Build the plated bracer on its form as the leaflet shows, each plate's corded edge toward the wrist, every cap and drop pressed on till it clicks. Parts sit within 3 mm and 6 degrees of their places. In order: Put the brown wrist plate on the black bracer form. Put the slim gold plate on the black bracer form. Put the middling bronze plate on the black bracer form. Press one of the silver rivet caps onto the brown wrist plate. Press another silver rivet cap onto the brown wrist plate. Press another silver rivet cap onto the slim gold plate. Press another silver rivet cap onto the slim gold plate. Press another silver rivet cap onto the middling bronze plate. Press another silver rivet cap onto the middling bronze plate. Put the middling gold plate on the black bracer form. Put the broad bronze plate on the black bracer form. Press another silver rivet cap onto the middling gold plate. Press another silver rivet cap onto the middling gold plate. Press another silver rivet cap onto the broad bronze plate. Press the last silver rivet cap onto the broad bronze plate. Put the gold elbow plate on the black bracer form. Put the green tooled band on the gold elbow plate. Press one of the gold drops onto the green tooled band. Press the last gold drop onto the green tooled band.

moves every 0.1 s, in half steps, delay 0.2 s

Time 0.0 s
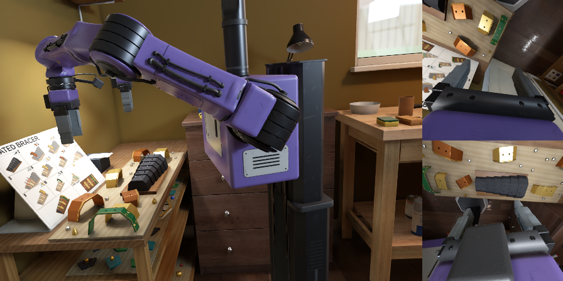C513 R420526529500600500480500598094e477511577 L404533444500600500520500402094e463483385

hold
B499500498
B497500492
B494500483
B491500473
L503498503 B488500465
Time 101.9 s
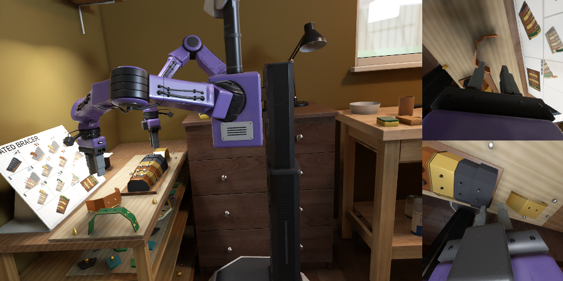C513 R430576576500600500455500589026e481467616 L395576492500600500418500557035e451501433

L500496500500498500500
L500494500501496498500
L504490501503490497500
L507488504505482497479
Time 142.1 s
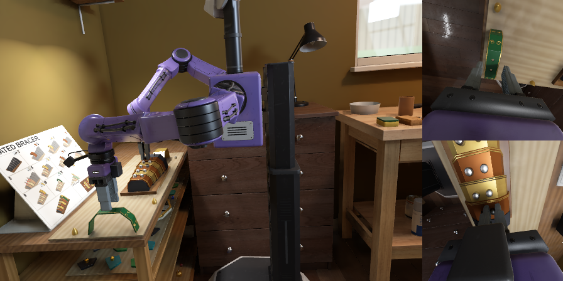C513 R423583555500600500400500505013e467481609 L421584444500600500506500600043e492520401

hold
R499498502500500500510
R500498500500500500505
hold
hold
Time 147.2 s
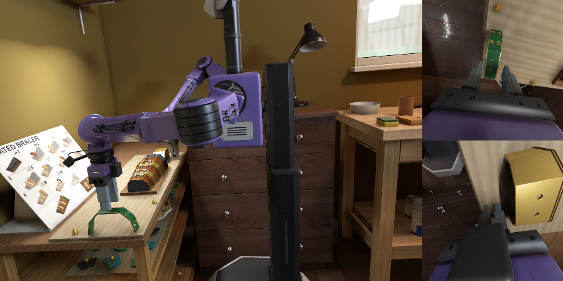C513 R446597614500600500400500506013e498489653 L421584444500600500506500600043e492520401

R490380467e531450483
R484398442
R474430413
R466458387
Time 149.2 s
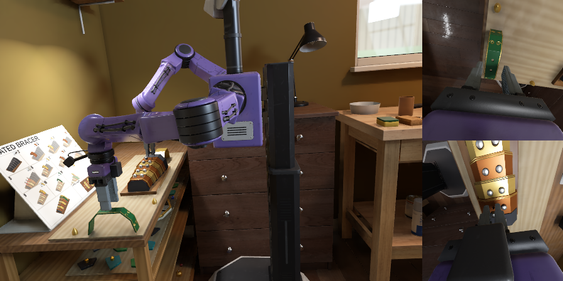C513 R429578553500600500400500506013e470476609 L421584444500600500506500600043e492520401

hold
hold
R502510501
R502518501500498500500
R502524501
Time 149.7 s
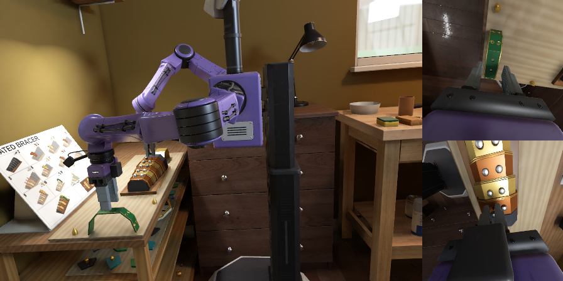C513 R429578552500600500400500506013e470477609 L421584444500600500506500600043e492520401

R502524501
R499524502
R500524500
R500520500
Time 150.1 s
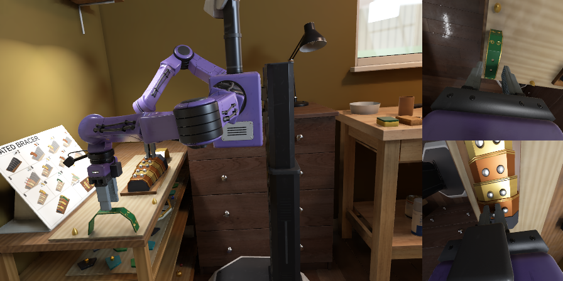C513 R430582553500600500400500505013e468478608 L421584444500600500506500600043e492520401

hold
R501506503
R501500503
R501498503
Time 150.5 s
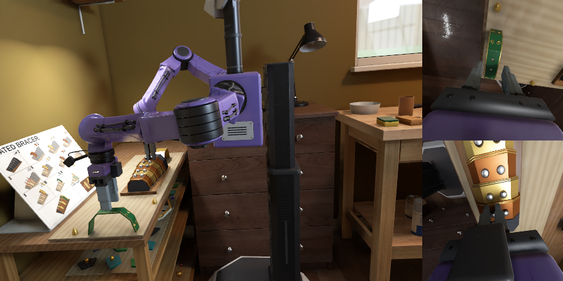C513 R430584553500600500400500505013e468479608 L421584444500600500506500600043e492520401

hold
hold
hold
R502498501500500500510
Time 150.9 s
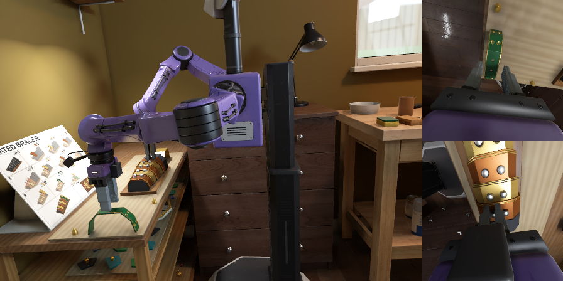C513 R430584553500600500400500505013e468478608 L421584444500600500506500600043e492520401

R502498501500500500505
hold
R497498501
R498492499
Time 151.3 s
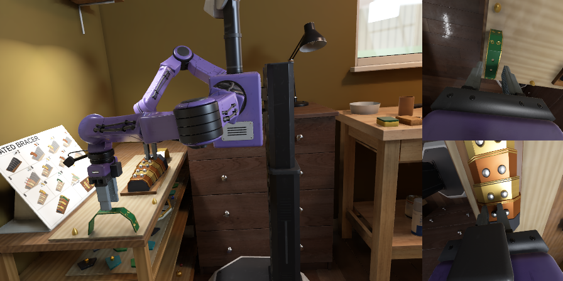C513 R430583553500600499400500505018e468478608 L421584444500600500506500600043e492520401

R500482500
R500462506
R502442520e525478527
R500440544500500500517e535478547
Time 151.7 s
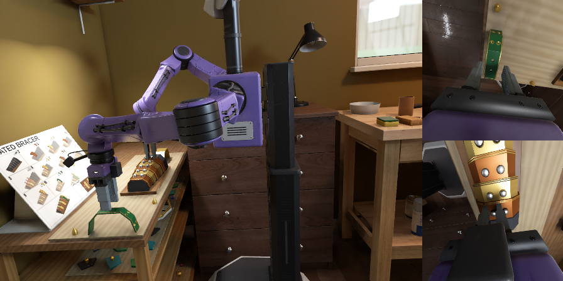C513 R430581553500600500400500505018e469477609 L421584444500600500506500600043e492520401

R501458578e538486568
R503484611500500500528e542496582
R502504633e547508594
R504516645501500498518e550516597
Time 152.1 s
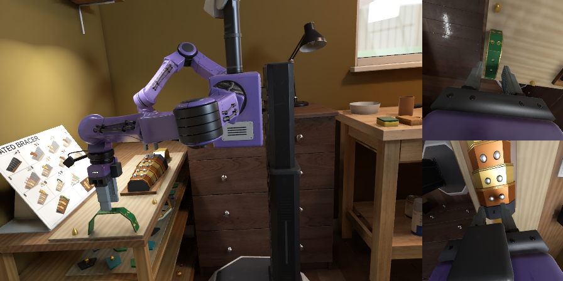C513 R429573563500600499400500505052e475474618 L421584444500600500506500600043e492520401

R505522649e552524596
R504524651e556528592
R505526649e557532587
R505526637502502501500e553534575
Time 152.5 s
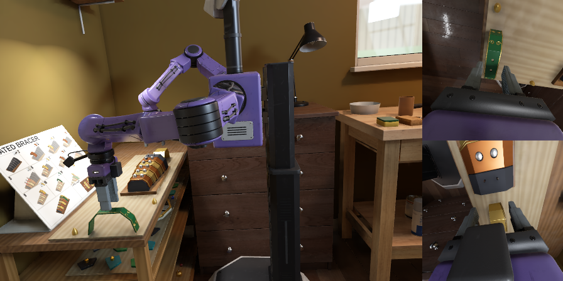C513 R429576586500600499400500505070e483478634 L421584444500600500506500600043e492520401

R504528615
R502532583
R501532549
R501530523
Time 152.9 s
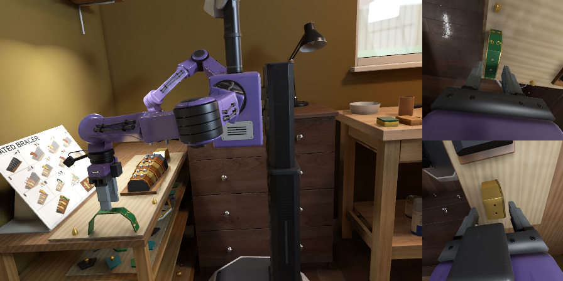C513 R430580605500600499400500505070e490483645 L421584445500600500506500600043e492520401

R499522508
hold
hold
hold
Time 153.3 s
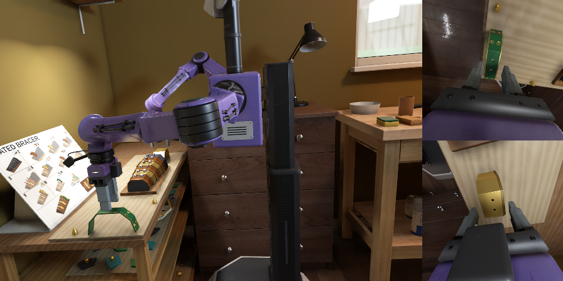C513 R430584608500600500400500505070e490485646 L421584444500600500506500600043e492520401

hold
R501514498
R499526497
R501530498
R498524499
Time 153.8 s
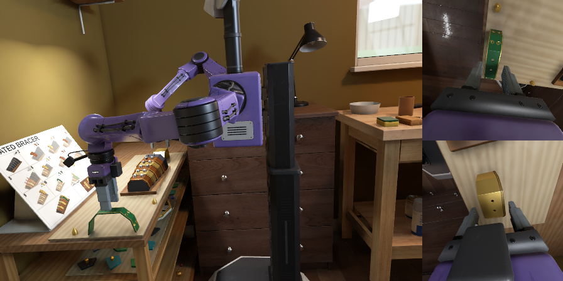C513 R430586608500600500400500505070e489485645 L421584444500600500506500600043e492520401

R500516500
hold
hold
hold
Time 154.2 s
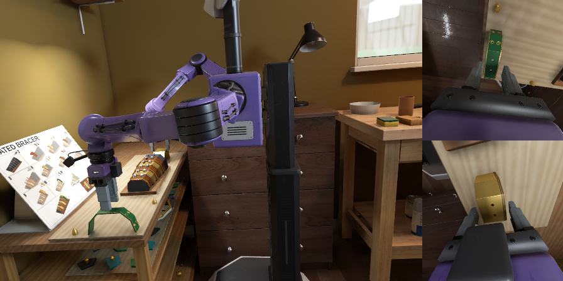C513 R429590608500600500400500505070e487486645 L421584444500600500506500600043e492520401

R500500500500498500497
hold
hold
R500500500500500500497
hold
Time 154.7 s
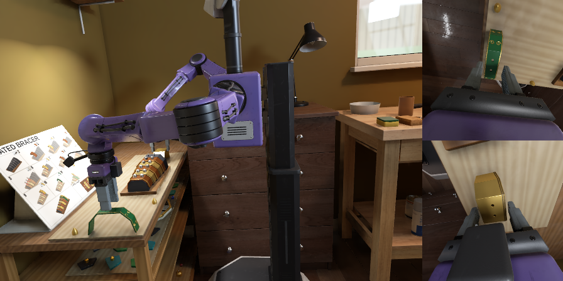C513 R429590608500600500400500505067e487486645 L421584444500600500506500600043e492520401

R500500500500500500497
hold
R500500500500500500497
hold
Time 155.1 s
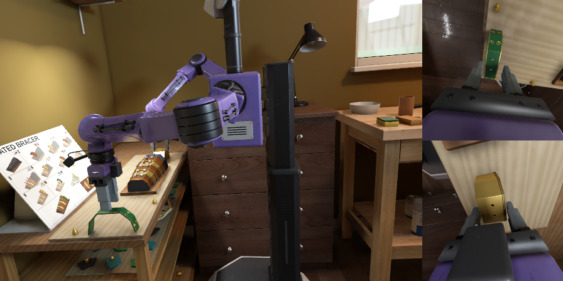C513 R429590608500600500400500505061e487486645 L421584444500600500506500600043e492520401

R500500500500500500497
hold
hold
R500500500500500500497
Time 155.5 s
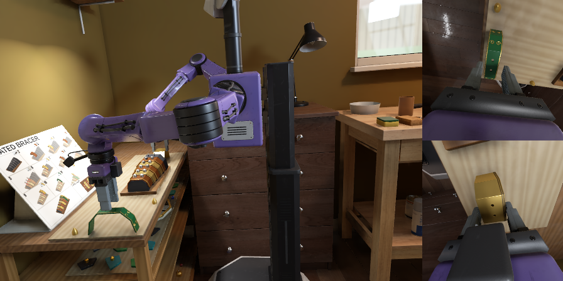C513 R429590608500600500400500505055e487486645 L421584444500600500506500600043e492520401

hold
hold
R500500500500500500497
hold
hold
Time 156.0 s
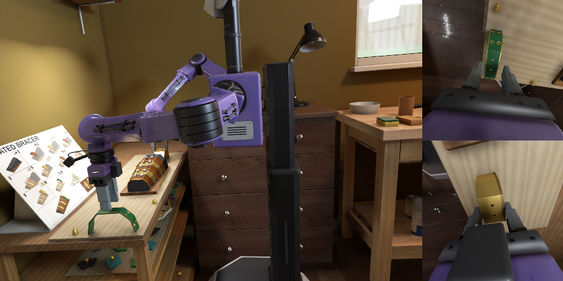C513 R429590608500600500400500505052e487486645 L421584444500600500506500600043e492520401

R500500500500500500497
hold
hold
R500496500500500500497
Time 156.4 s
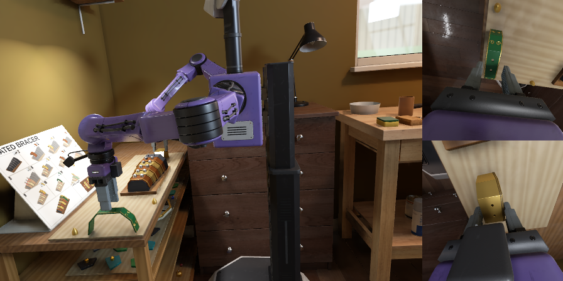C513 R429590608500600500400500505049e487486645 L421584444500600500506500600043e492520401

R500492500
R501484498
R501476496500496500497
R500450487500486500500e518488504
R498424474500472500500e522482503
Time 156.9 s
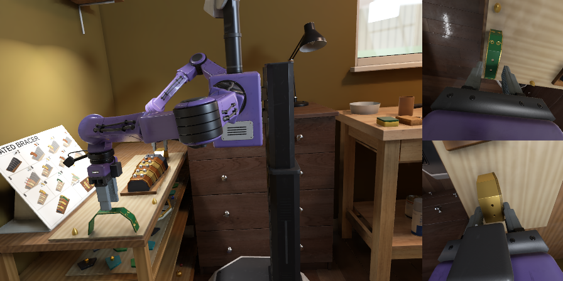C513 R429588608500600500400500505047e488485645 L421584444500600500506500600043e492520401

R496398456500454500500
R496386442500438500497
R496394431500426500500
R496412425500418500500
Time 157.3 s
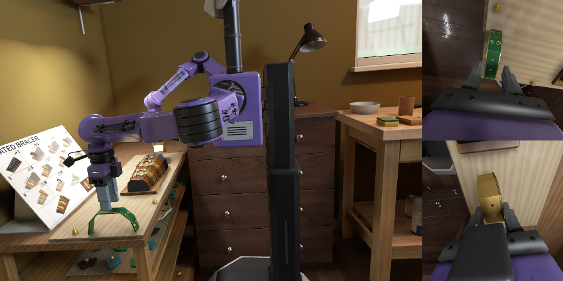C513 R429576603500600500401500488046e491482645 L421584444500600499506500600043e492520401

R495440420501414498500
R493464420501412498500e464504475
R494486418501412498500
R494500418498412499497
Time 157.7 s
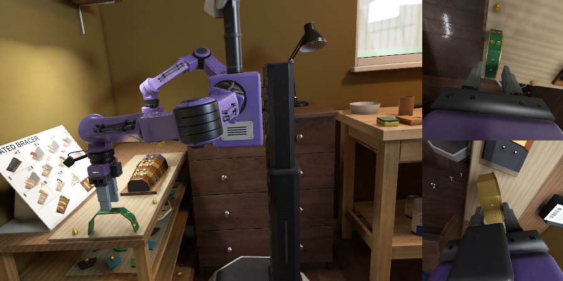C513 R428563592500600500416500446044e489479641 L421584444500600500506500600043e492520401

R494510418498410499500
R494520418498412499500
R494534422498416499500
R494546429497424501500
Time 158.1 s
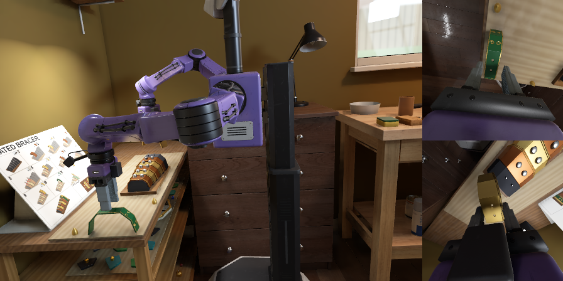C513 R428562579501600501451501413044e481482636 L421584444500600499506500600043e492520401

R497558446497442501500e454542478
R497564465499462502500e463542485
R500558481499480502500
R501548492
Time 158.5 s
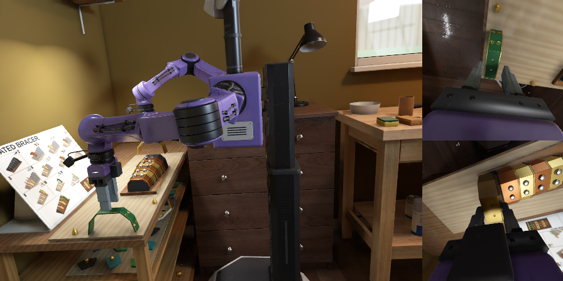C513 R427570568501600500489500401043e473488631 L421584444500600500506500600043e492520401

R501532498
R500520500
hold
hold
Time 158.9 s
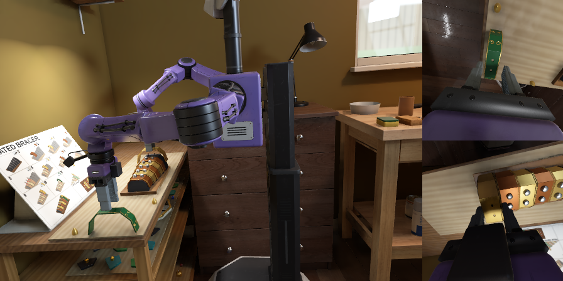C513 R427577566500600500495500400043e471491630 L421584444500600500506500600043e492520401

hold
hold
R500508500
R500516500 L500502500
R500524500 L498512499500496500500
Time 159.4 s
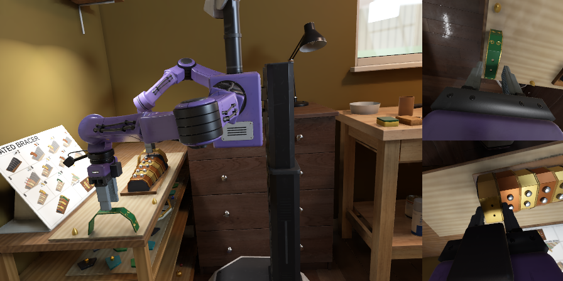C513 R427578566500600500495500400043e471491630 L421584444500600500506500600043e492520401

R500524500 L499522497500494500500
R500520500 L499526497
R500514500 L499522497
L500514500
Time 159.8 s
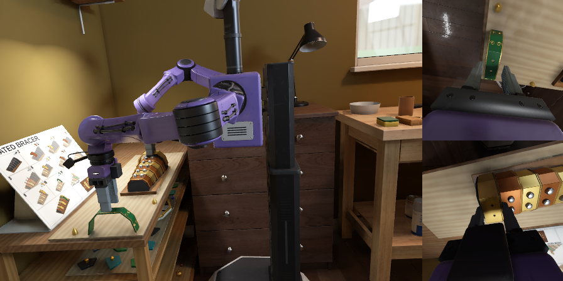C513 R427581566500600500495500400043e470493630 L421586444500600500505500600043e492520401

R500504500
hold
hold
R500500500501500498510 L500500500500500500497
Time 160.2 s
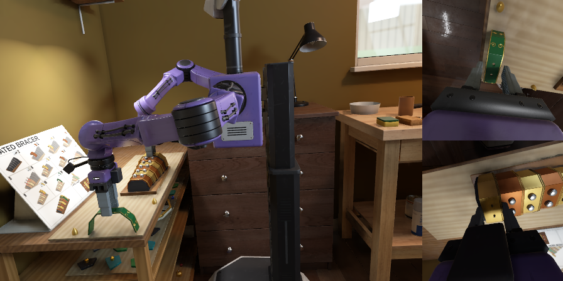C513 R427583566500600500495500400043e469493630 L421588444500600500504500600043e491520401

hold
L500500500500500500497
R500500500
L500500500500500500497
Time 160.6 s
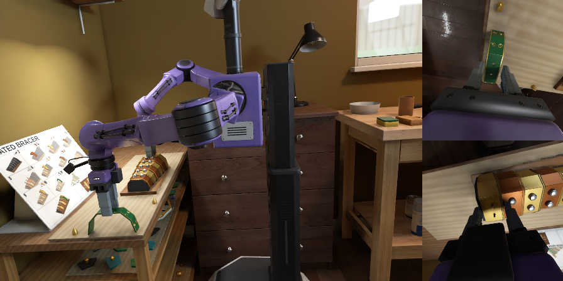C513 R427583566501600500495500400053e469493629 L421588444500600500504500600037e491520401

hold
L500500500500500500497
hold
L500500500500500500497
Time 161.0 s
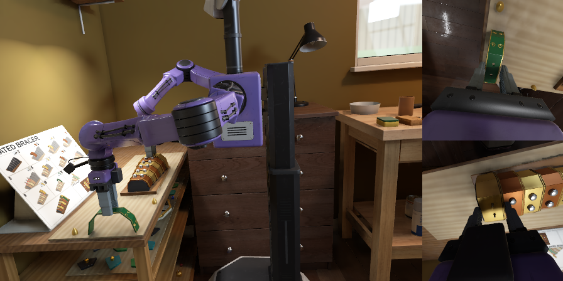C513 R427583566501600500495500400053e469493629 L421588444500600500504500600031e491520401

hold
hold
L500500500500500500497
hold
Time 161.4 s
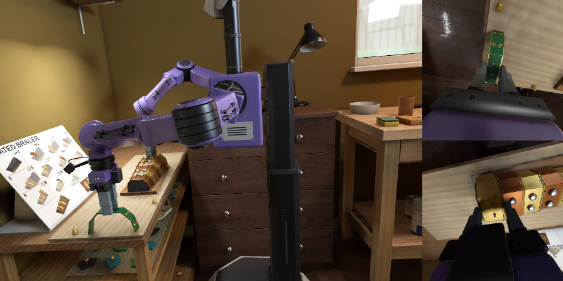C513 R427583566501600500495500400053e469493629 L421588444500600500504500600029e491520401

hold
L500500500500500500497
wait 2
L500500500500500500497
hold
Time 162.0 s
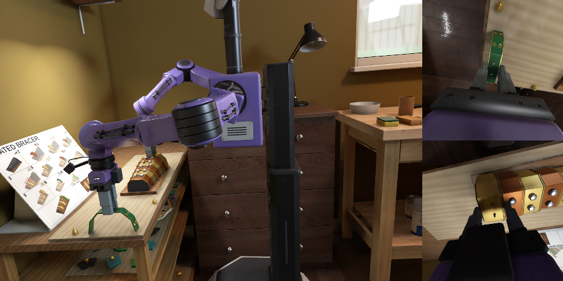C513 R427583566501600500495500400053e469493629 L421588444500600500504500600026e491520401

R500492500 L500496500
R500482500 L500492500
R501458509 L500486500
R503442522 L502480507
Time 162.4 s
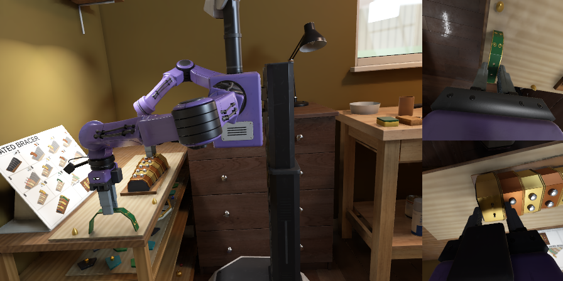C513 R427582566501600500495500400053e469493630 L421588444500600500504500600024e491520401

R508444553e545484549 L504470527
R512458584 L504462552
R516482617 L507460587
R518500637500500500500 L507464616
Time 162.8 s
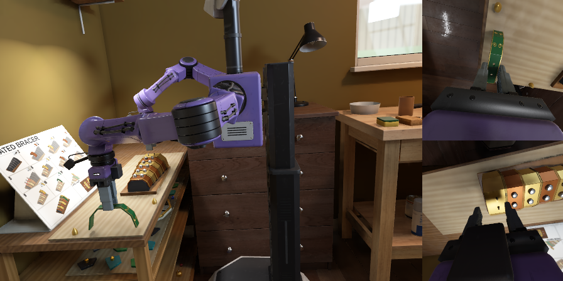C513 R428574573500600500495500400053e475490636 L421584447500600500504500600024e490519401

R520512648e590534591 L509470636
R522516649e592542586 L511474645e408468549
R520516642e589546574 L512476647
R518514628 L515476651
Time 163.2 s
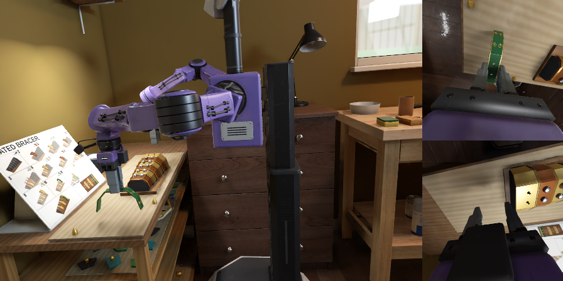C513 R430574595500600500495500400053e488494650 L421578467500600499504501600024e478514406

R514512597 L513476650
R510508565 L513476650
R505504535 L513478650503502499500
R503502516 L511478649
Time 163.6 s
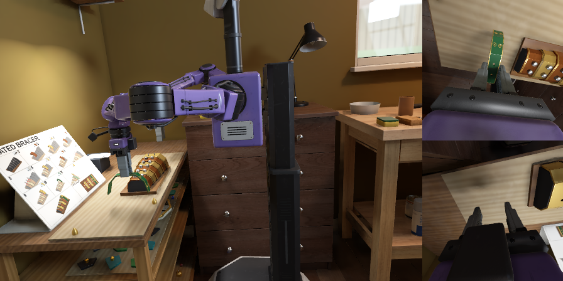C513 R432576612500600500495500400053e499500658 L423574490500600499504501600024e462509417

L511476651
L512476652
L512476652
L512476652
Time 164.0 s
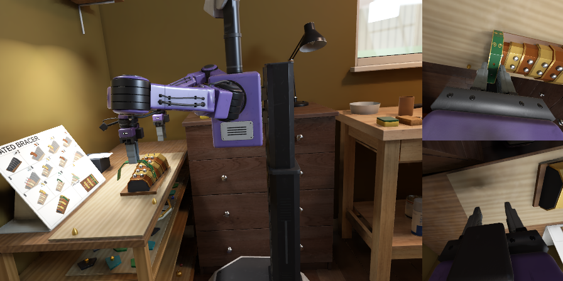C513 R432576614500600500495500400053e500500659 L424571514501600499505501600024e448505435

L511476651
L511476651
L512478652502502501500
L512482647
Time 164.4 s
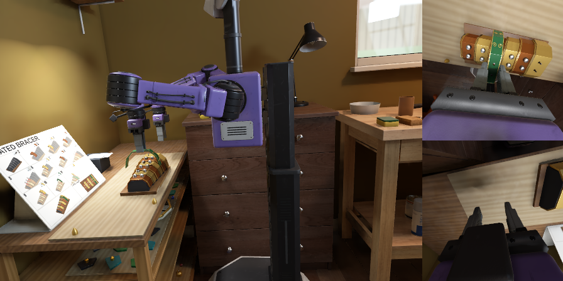C513 R432576614500600500495500400053e500500659 L426567538501600499505501600024e440503456

L512500635
L509524613
L505548580
L501562547
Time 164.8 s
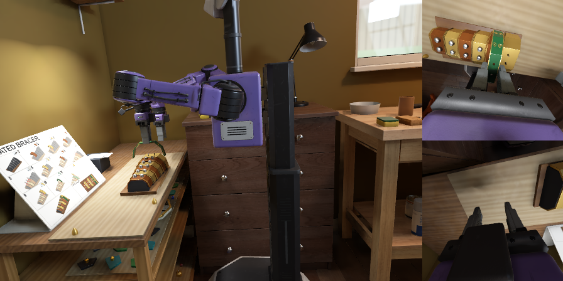C513 R432576614500600500495500400053e500500659 L427566560501600499506501600024e439503478

L499560521
L499548508
L499532502
L499520502
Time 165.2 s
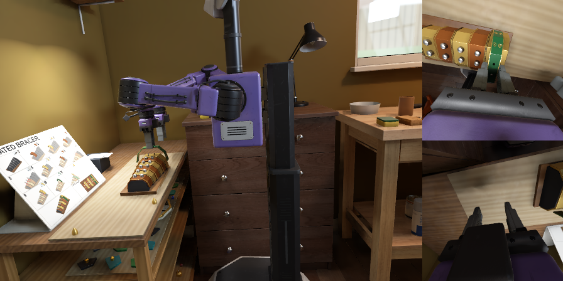C513 R432576614500600500495500400053e500500659 L427575566501600499505501600024e439509484

hold
hold
hold
hold
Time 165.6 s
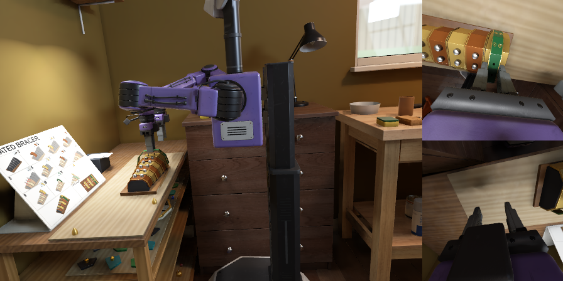C513 R432576614500600500495500400053e500500659 L427578566500600500505500600024e438510484

L498508499
L498514499499500502500
L498522499
L498524499
L500520500
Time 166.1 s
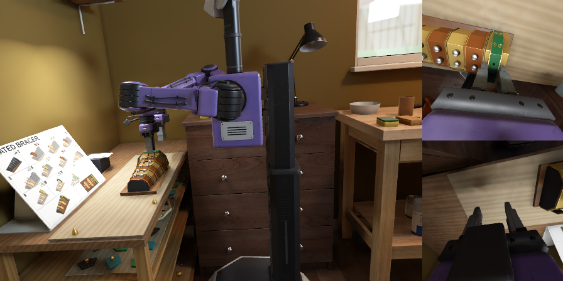C513 R432576614500600500495500400053e500500659 L427580566500600499506501600024e438511484

L500514500
L500508500
L500504500500498500512
hold
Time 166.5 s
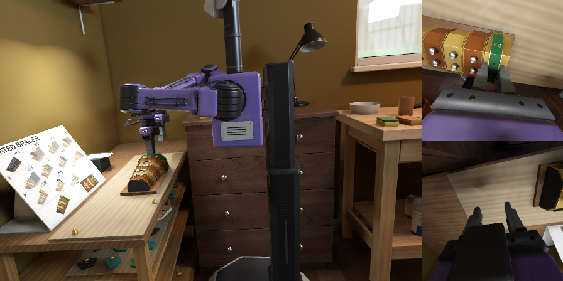C513 R432576614500600500495500400053e500500659 L427582566500600499506501600024e438512484

hold
hold
hold
L500492500
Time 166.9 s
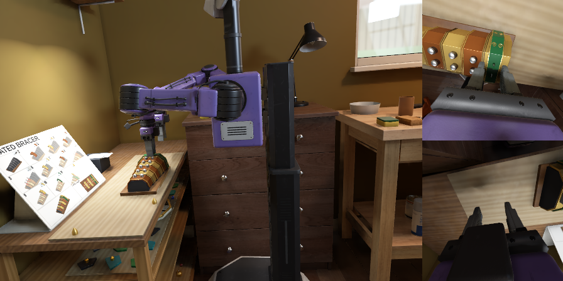C513 R432576614500600500495500400053e500500659 L427583566500600499505501600036e438513484

L499482497
L496462488
L492450474500500500497
L483456444
L473472411500500500497
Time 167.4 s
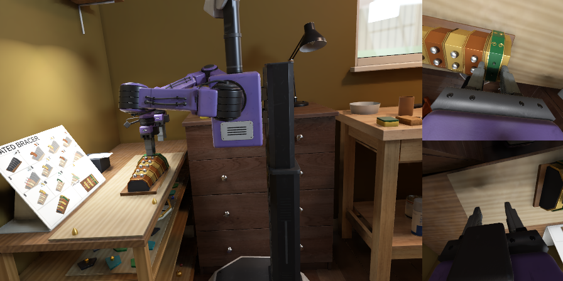C513 R432576614500600500495500400053e500500659 L427579565500600499505501600036e438510483

L465494383e495498389
L460508366
L459518358
L458522355
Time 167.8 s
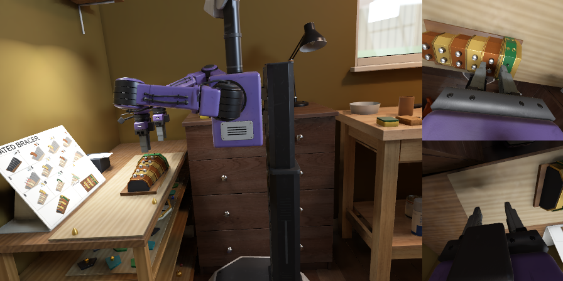C513 R432576614500600500495500400053e500500659 L423575551499600500505500600030e438508467

L458522353
L457524353498502499497
L457524353
L456524354
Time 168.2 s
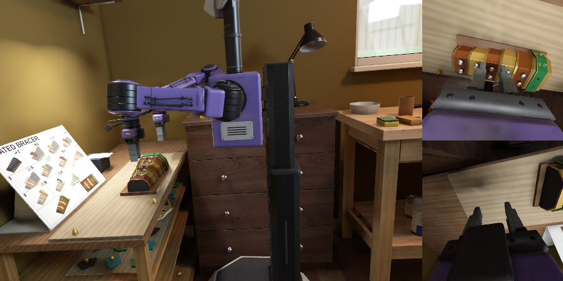C513 R432576614500600500495500400053e500500659 L416578528499600500505500600029e442509447

L458524355
L458524355
L458524355
L456522354
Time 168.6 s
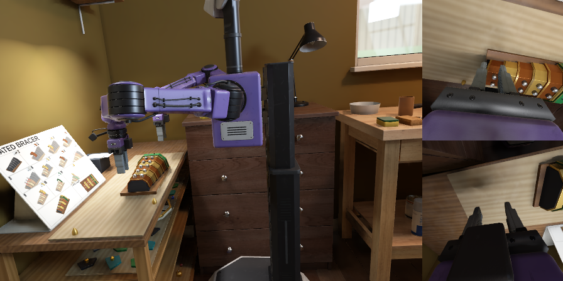C513 R432576614500600500495500400053e500500659 L410582505500600500506500600027e450510431

L456522354
L456524354
L458524355
L458524355
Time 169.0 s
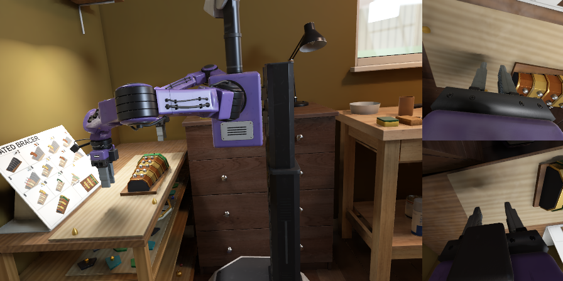C513 R432576614500600500495500400053e500500659 L403586482500600500506500600027e459512420

L457522357500500500500
L460524362
L466526381
L474530407
